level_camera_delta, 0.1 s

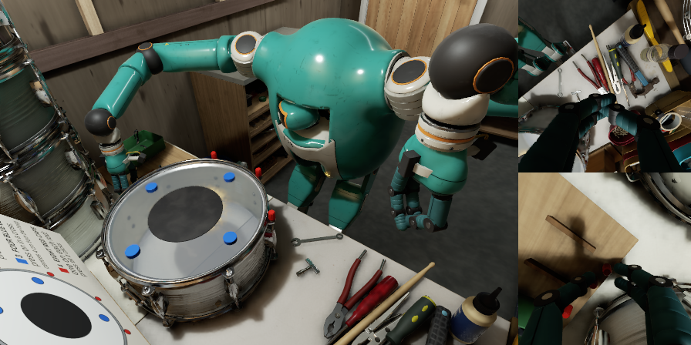R -439 580 657, 0 100 0, 1 0 -100, 26, tips 0 -22 146, 12 21 147, -12 21 147. L 201 349 286, 0 100 -1, 20 -1 -98, 0, tips 0 -1 139, 12 7 141, -12 0 145. Base. Camera 1378, -5 64 77, 100 7 0

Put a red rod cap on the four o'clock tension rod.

R500511500500500500499t500500500i500500500m500500500 L500500500t500508503i500487507m500493503 B500500500
